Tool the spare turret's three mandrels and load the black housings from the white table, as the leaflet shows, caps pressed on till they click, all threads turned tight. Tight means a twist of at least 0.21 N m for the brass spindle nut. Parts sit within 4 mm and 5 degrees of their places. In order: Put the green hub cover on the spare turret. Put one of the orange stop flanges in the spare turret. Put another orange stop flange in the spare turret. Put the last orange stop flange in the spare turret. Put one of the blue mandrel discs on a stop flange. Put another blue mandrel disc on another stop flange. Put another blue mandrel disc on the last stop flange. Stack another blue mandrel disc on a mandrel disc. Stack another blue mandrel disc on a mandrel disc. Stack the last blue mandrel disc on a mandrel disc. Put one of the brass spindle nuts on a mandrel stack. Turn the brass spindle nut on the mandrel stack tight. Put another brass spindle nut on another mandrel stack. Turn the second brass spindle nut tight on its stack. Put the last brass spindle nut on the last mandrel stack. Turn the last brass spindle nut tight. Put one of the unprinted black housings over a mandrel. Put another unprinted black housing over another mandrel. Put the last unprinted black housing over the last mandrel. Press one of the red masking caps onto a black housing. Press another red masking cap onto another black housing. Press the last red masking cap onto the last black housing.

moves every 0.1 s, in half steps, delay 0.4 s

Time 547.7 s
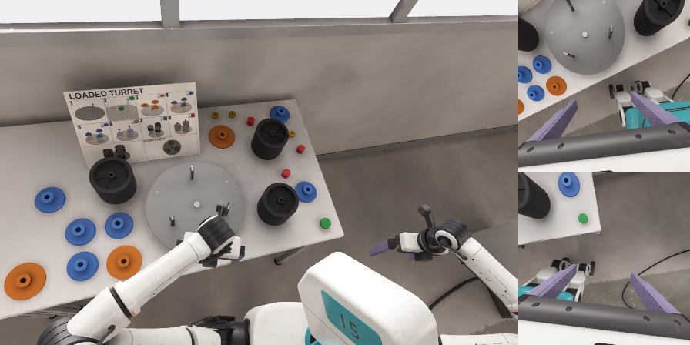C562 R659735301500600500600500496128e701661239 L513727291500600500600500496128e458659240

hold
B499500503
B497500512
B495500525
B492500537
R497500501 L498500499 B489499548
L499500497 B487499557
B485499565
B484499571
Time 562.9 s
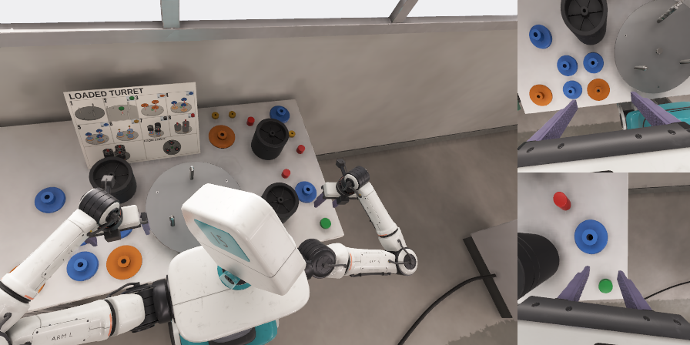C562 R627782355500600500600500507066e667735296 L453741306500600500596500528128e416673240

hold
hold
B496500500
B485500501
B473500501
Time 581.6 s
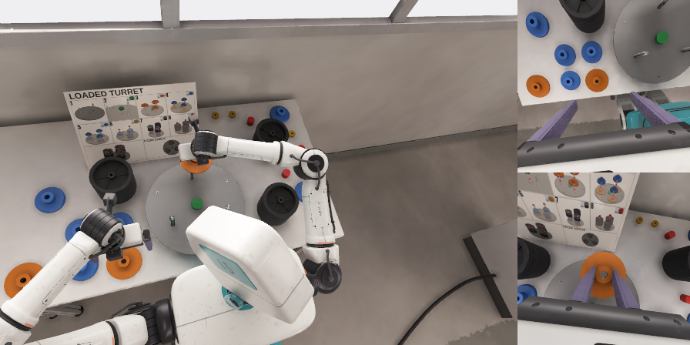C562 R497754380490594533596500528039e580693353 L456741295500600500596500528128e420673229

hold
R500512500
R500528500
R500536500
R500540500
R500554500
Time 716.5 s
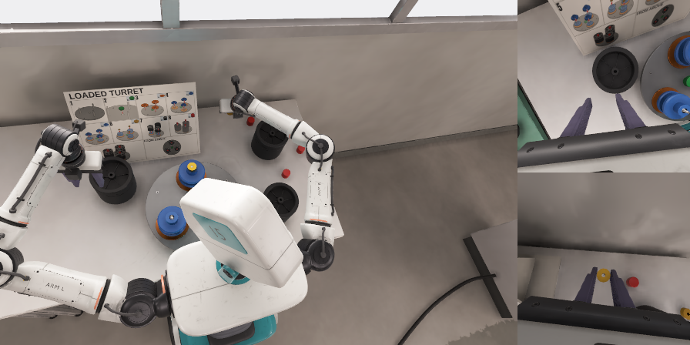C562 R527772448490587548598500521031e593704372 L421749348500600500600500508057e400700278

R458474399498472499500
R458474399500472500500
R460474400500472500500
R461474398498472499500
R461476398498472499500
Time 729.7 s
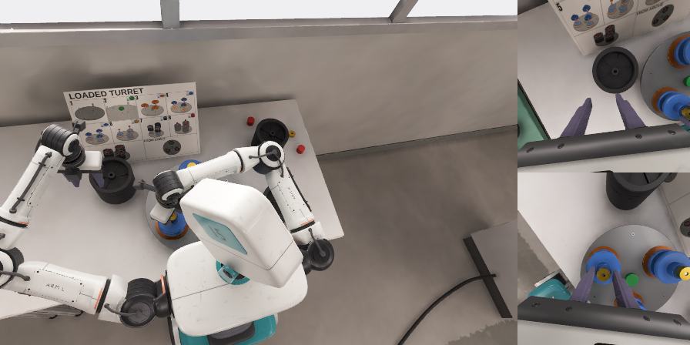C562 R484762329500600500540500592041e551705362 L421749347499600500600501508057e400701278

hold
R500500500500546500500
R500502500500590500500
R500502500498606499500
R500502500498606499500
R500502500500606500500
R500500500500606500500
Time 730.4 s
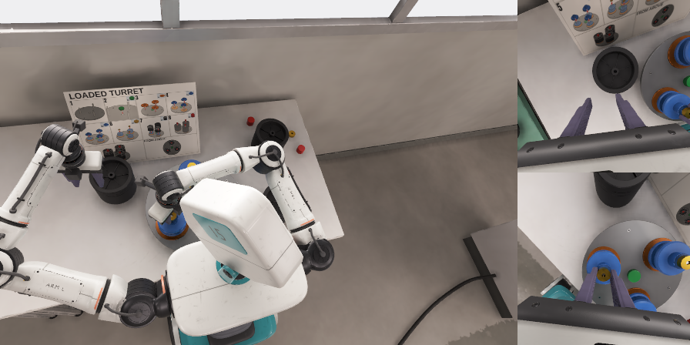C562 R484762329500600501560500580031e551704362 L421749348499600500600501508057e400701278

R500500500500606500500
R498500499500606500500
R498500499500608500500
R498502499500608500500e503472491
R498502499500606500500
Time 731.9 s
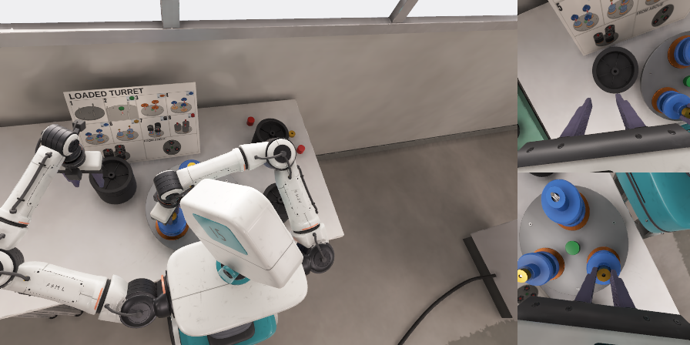C562 R484762329500600499450500413031e554687356 L421749347499600500600501509057e400701278

R499500504503608499500
R499500504503608499500
R499500502500606500500
R499500502500606500500
R499500502501598498511
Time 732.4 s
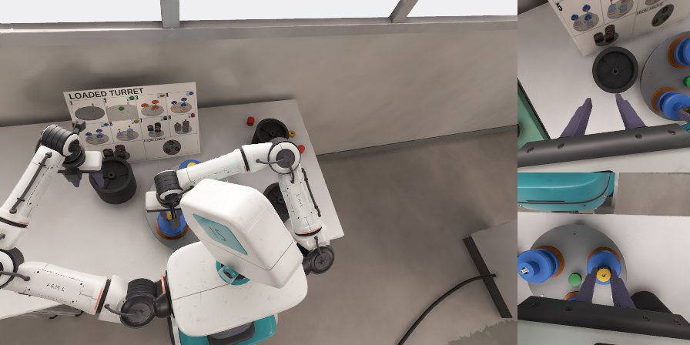C562 R484762329500600499400500495031e554678350 L421749347499600500600501508057e401701278

R499500502503562499500
hold
R499500502500504500500
hold
hold
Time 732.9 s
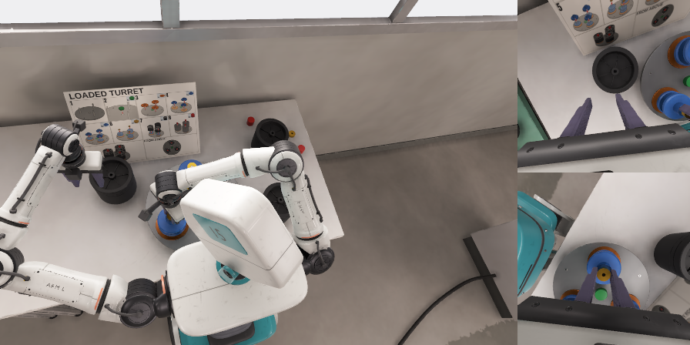C562 R484762329500600500438500578030e554670342 L421749347499600500600501508057e401701278

hold
hold
R501500498
hold
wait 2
R500500500500454500500
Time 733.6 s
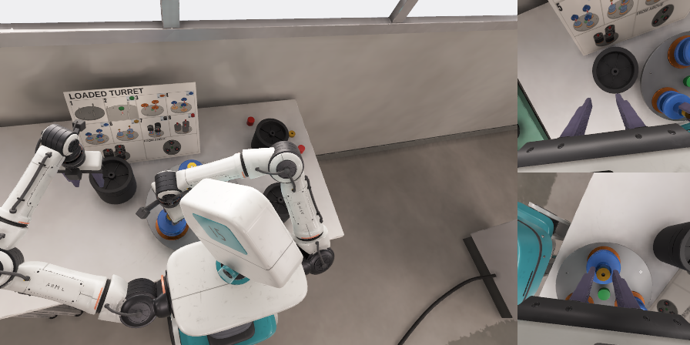C562 R484762330500600500441500581041e554669341 L421749348499600500600501508057e401701278

R500500500500410500500
R499502502500394500500
R500500500500394500500
R500500500500394500500
R500500500500394500500
R500500500500394500500
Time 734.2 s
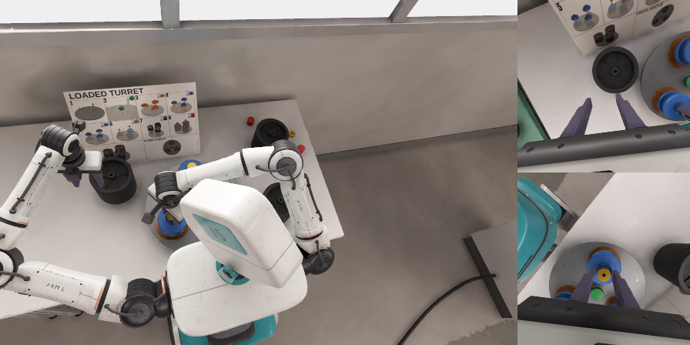C562 R484762329500600500418500557041e554672344 L421749347499600500600500509057e400701278

R500500500500394500500
R500500500500394500500
R500502500500394500500
R500502500499394502500
R500500500499394502500
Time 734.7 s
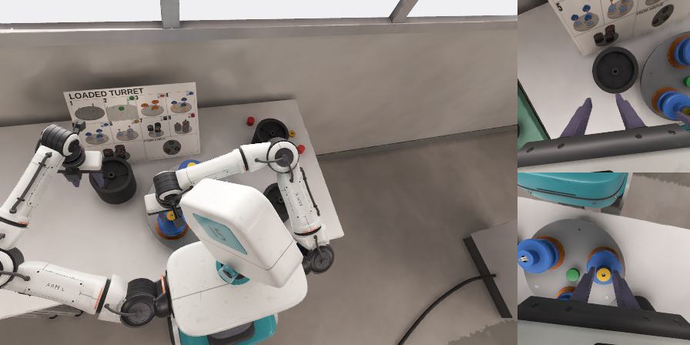C562 R484762329500600500408500461041e554681352 L421749348499600500600501508057e400701278

R500500500500394500500
R500500500500394500500e495520509
R498500499500394500500
R500500500500394500500
R501502498500394500500
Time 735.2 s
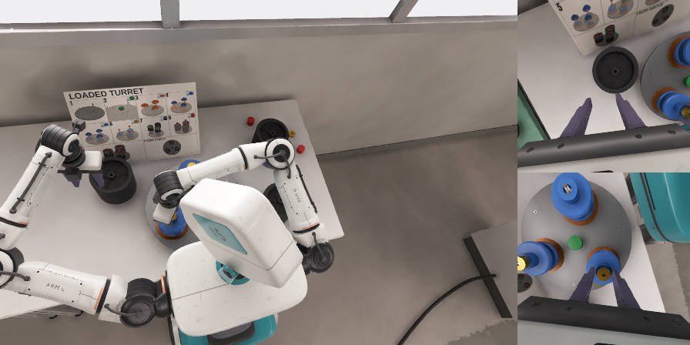C562 R484762329500600500483500401041e554690357 L421749348499600500600500508057e400701278

R500500500500394500500
R500500500500392500500
R500500500500392500500
R500500500502394501500
R500500500500394500500
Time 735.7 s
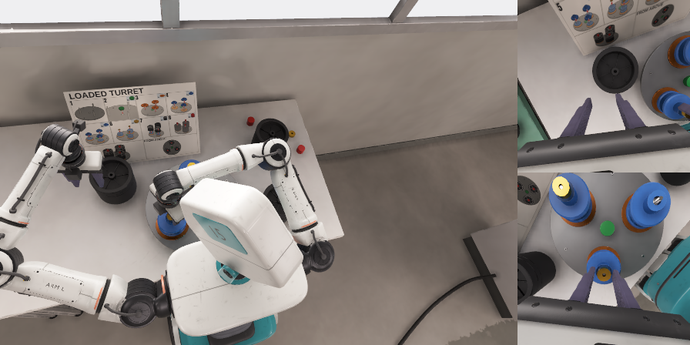C562 R484763329500600500574500433041e553696360 L421749347499600500600501508057e400700278

R500500500500394500500
R500502500500394500500
R500500500502394501500
R500500500500402500500
R500500500501438498500
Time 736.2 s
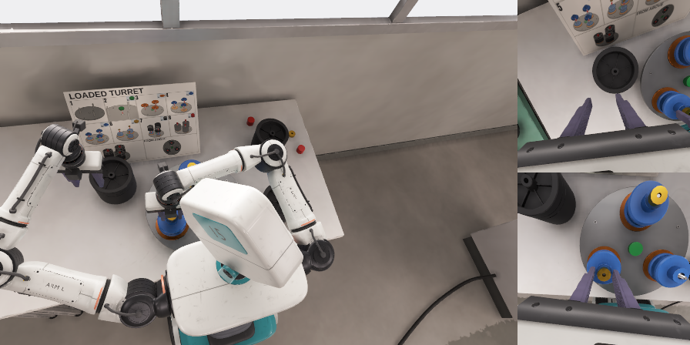C562 R484762329500600500596500527041e552702361 L421749347499600500600501508057e400700278

hold
hold
R500500500500500500477
hold
hold
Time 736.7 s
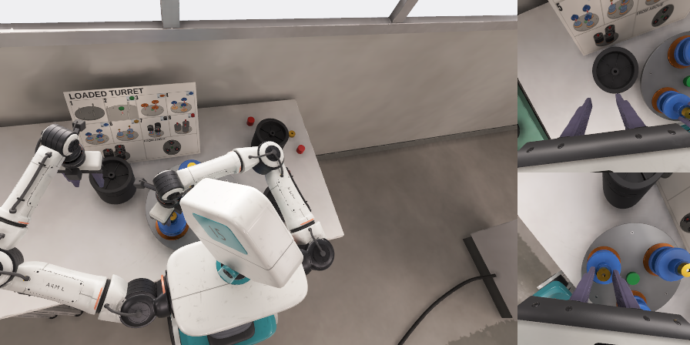C562 R484762329500600500542500591041e551706362 L421749348499600500600501509057e400700278

hold
hold
hold
hold
hold
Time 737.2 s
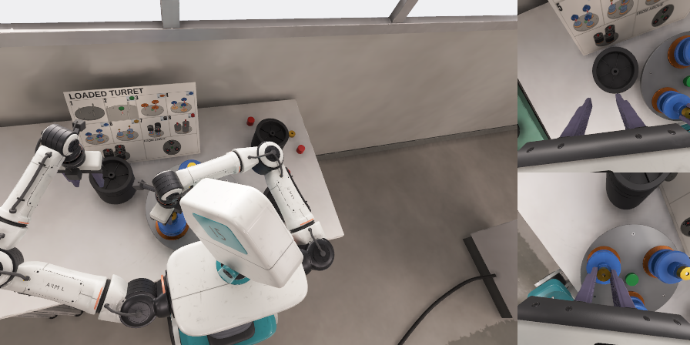C562 R484763329500600500540500592030e550706362 L421749348499600500600501508057e400700278

R500500500500546500500
R500500500500590500500
R500500500500604500500
R500500500500606500500e507480498
R500500500500608500500
R500500500500606500500
R500500500500606500500
R498500499500606500500
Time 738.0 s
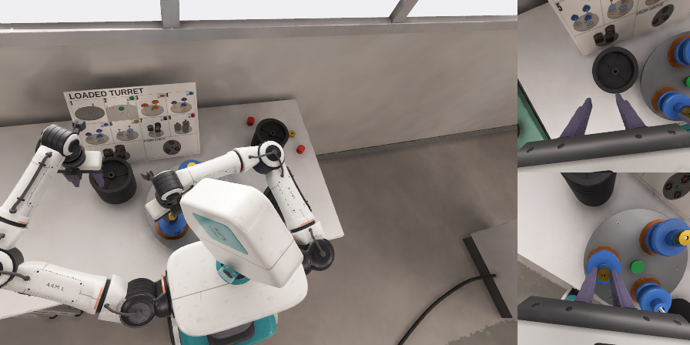C562 R484763329500600500581500559030e551704362 L421749348499600500600501508057e400700278

R498500499500606500500
R498500499500608500500
R498500499500608500500e505472491
R498500499500606500500
R498500499500606500500
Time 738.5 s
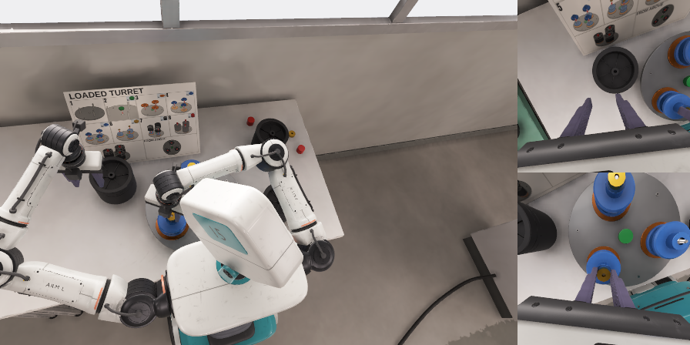C562 R484763329500600500593500463030e552699361 L421749347499600500600501508057e400700278

R498500499500606500500
R498500499500606500500
R498500499500606500500
R498500499500606500500
R498500499500606500500
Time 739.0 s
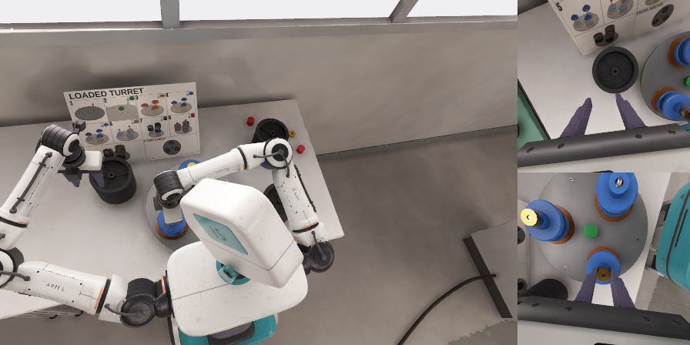C562 R484763329500600500518500402030e553692358 L421749347499600500600501508057e400701278

R497500501500608500500e500464477
R497500501500608500500
R497500501500606500500
R499500502500606500500
R499500502500606500500
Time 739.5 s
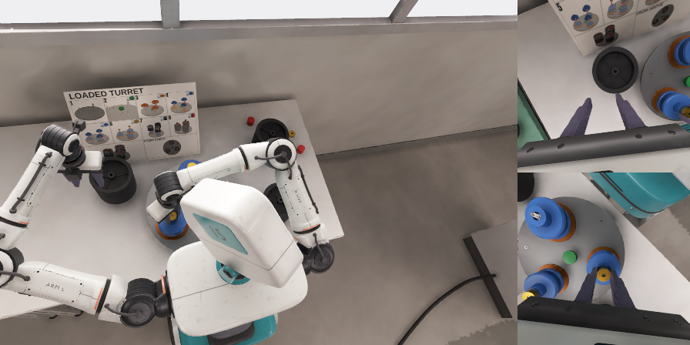C562 R484763329500600500427500432030e554685355 L421749347499600500600501508057e400701278

R499500502500606500500
R500500500500606500500
R500500500500600500512
R500500500501562498500
R500500500501522498500
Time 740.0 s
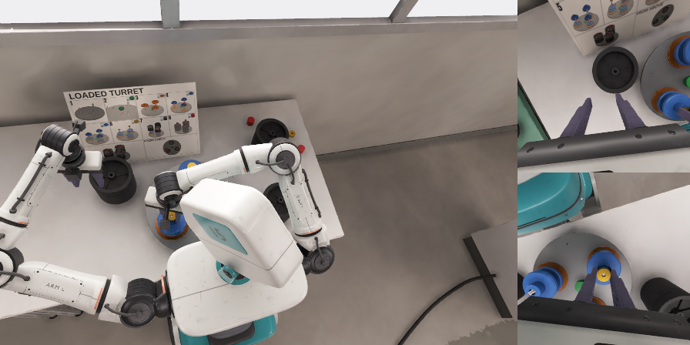C562 R484763329500600500403500526030e554676348 L421749347499600500600501509057e400701278

hold
hold
hold
R500500500500454500500
R500500500500410500500
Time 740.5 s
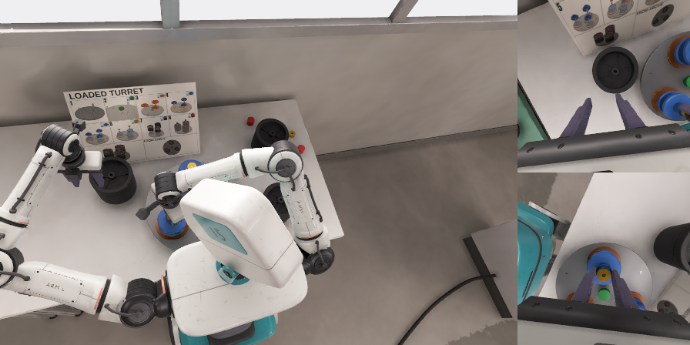C562 R484763329500600500441500581042e553670342 L421749347499600500600501508057e400701278

R499500502500394500500
R500500500500394500500
R500500500500394500500
R500500500500394500500
R500500500500394500500
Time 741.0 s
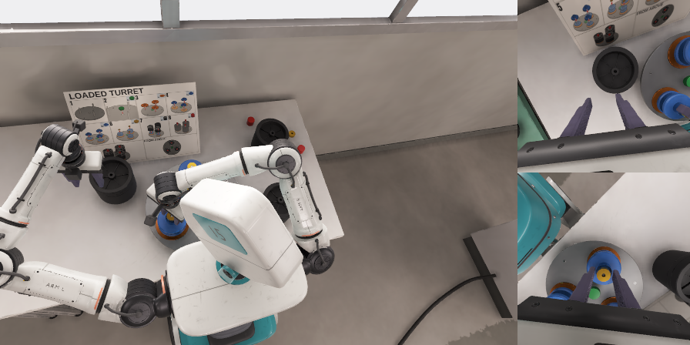C562 R484763329500600500413500549042e554673345 L421749348499600500600501508057e400701278

R500500500500394500500
R500502500500394500500
R500502500500394500500
R500500500500394500500
R500500500500394500500
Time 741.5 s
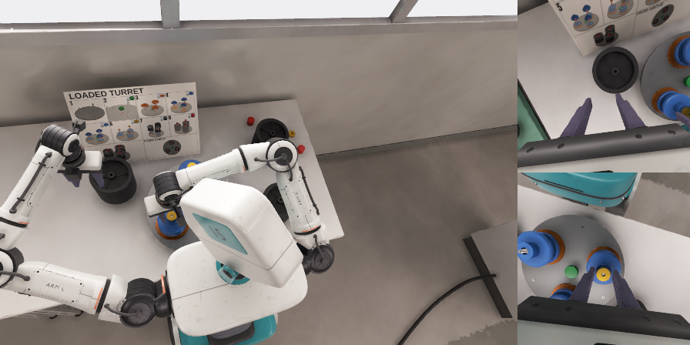C562 R484763329500600500412500452042e554682353 L421749347499600500600501508057e400701278

R500500500500394500500
R500500500500394500500
R500500500500394500500e497520508
R500500500500394500500
R500500500500392500500
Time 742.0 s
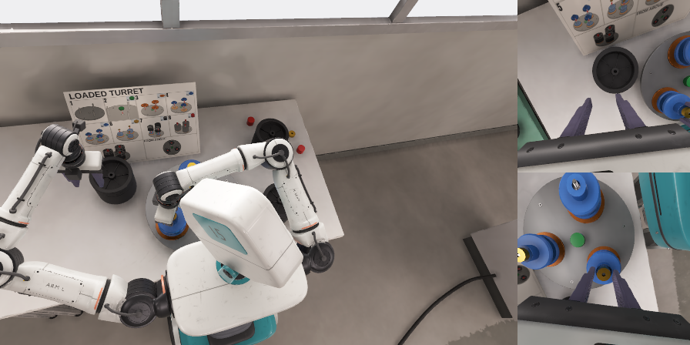C562 R484763329500600501493501400042e553690357 L421749347499600500600500509057e400701278

R501500498498392499500
R500502500501394498500
R500500500500394500500
R500500500500394500500
R500500500500394500500
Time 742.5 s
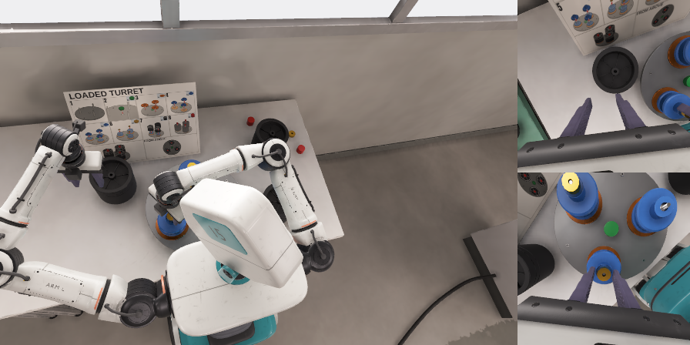C562 R484763329499600500581500441042e553697360 L421749347499600500600500509057e400701278

R500500500500394500500
R500500500500394500500
R500500500502394501500
R500502500500400500500
R500500500500438500500
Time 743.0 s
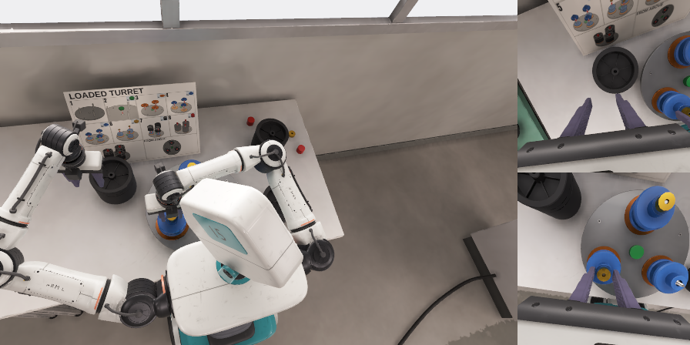C562 R484763329500600500593500537042e552703361 L421749348499600500600501508057e400701278

hold
hold
R500500500500500500476
hold
hold
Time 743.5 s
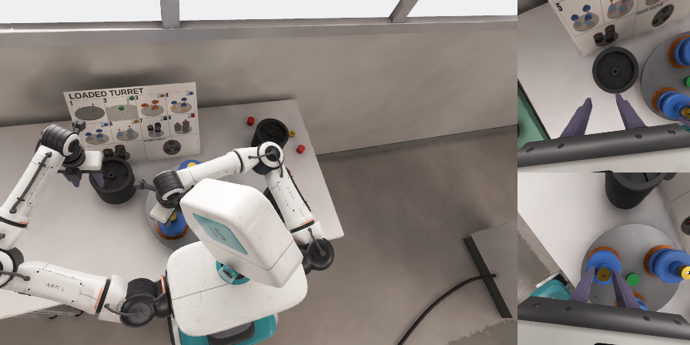C562 R484763329500600500540500591042e551707362 L421749348499600500600501508057e400701278

hold
hold
hold
hold
hold
R500500500500544500500
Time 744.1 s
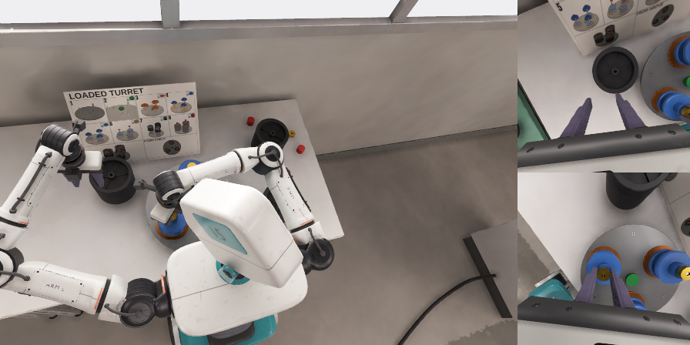C562 R484763329500600500540500592030e551707362 L421749347499600500600501508057e400701278

R500500500500590500500
R500500500500606500500e503478497
R500500500500606500500
R500500500500606500500
R500500500500606500500
R500500500500606500500
R498500499500606500500
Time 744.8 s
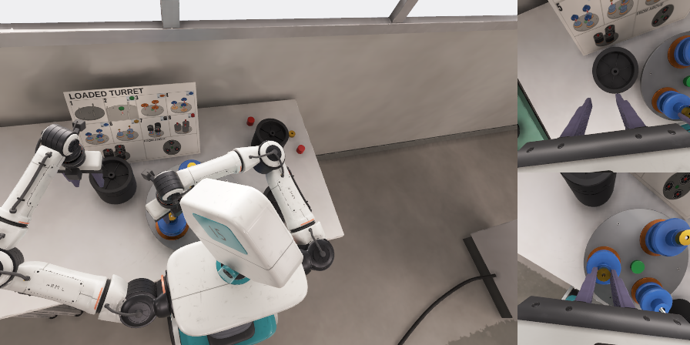C562 R484763329500600500581500559030e551704362 L421749348499600500600501508057e400701278

R498500499500608500500
R498500499500608500500
R498500499500606500500e503474491
R498500499500606500500
R498500499500606500500
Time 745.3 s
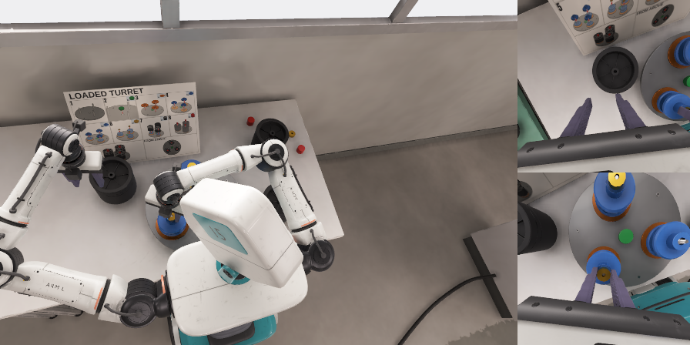C562 R484763329500600500593500463030e552699361 L421749347499600500600501508057e400700278

R498500499500606500500
R498500499500606500500
R498500499500608500500
R498500499500608500500
R498500499500606500500
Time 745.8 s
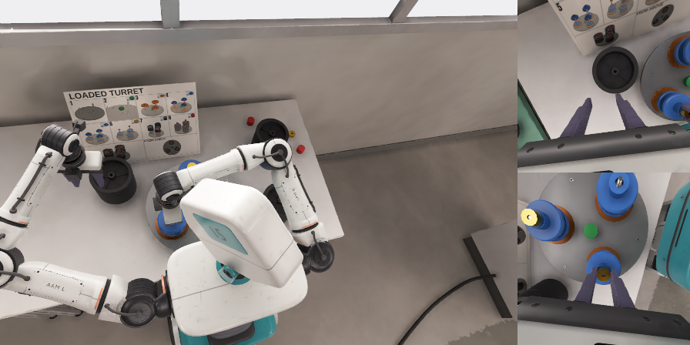C562 R484763329500600500518500402030e553693358 L421749347499600500600501509057e400701278

R498500499500606500500e502466482
R498500499500606500500
R497500501500606500500
R499500502500606500500
R500500500500606500500
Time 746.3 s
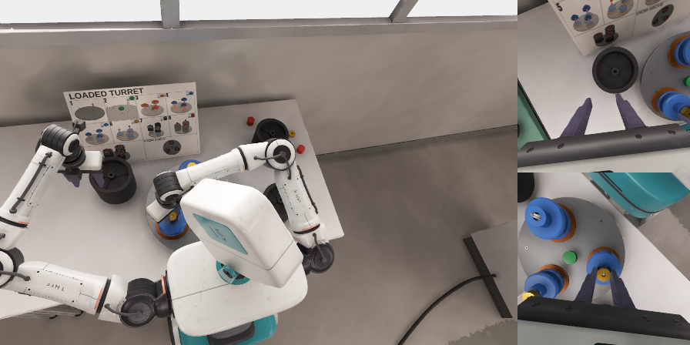C562 R484763329500600500427500432030e554686355 L421749347499600500600501508057e400701278

R500500500500606500500
R500500500500608500500
R500500500500600500512
R500500500502562501500
hold
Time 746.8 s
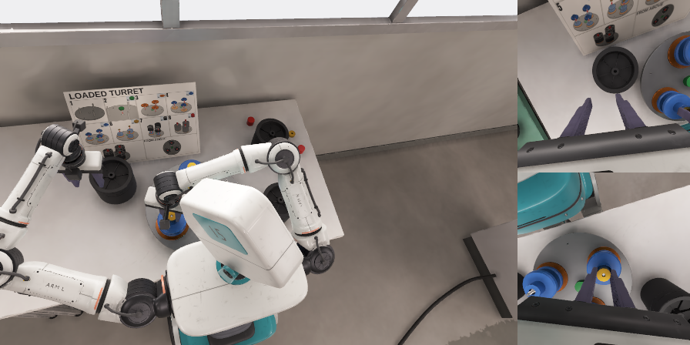C562 R484763329500600500403500525030e554677349 L421749347499600500600501508057e400700278

hold
hold
hold
R500500500500456500500
R500500500500412500500
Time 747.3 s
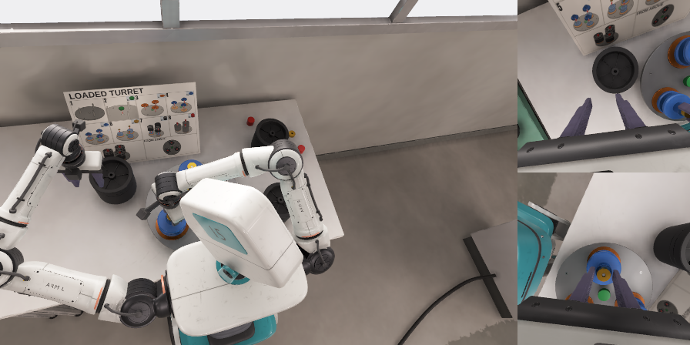C562 R484763329500600500441500581042e554671343 L421749347499600500600500509057e400700278

R499500502500394500500
R499500502501394498500
R500500500500394500500
R500500500500394500500
R500500500500394500500
R500500500500394500500
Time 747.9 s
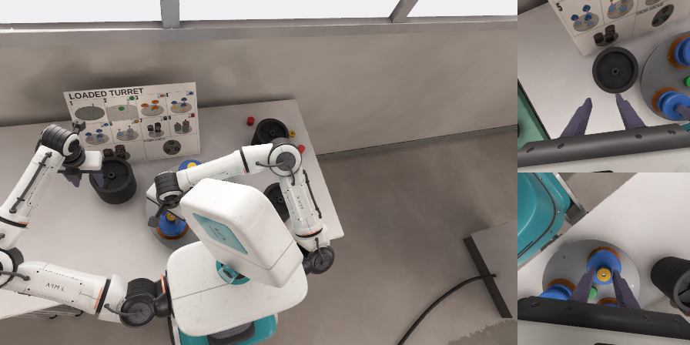C562 R484763329499600500408500540042e554676348 L421749348499600500600501508057e400700278

R500502500500394500500
R500502500500394500500
R500500500500394500500
R500500500500394500500
R500500500500394500500
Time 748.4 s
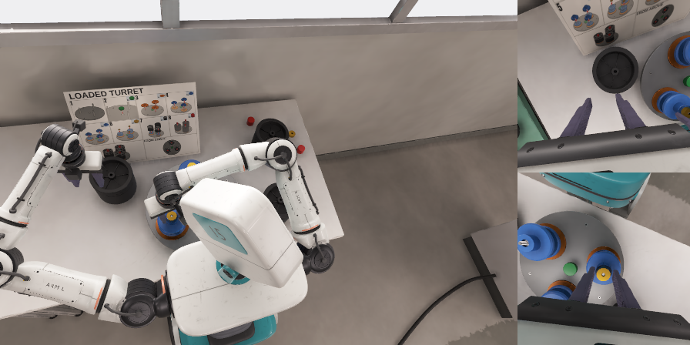C562 R484763329500600500417500444042e554685355 L421749347499600500600500508057e400700277

R500500500500392500500
R500500500500392500500e500518506
R500500500500394500500
R500500500500394500500
R500500500500394500500
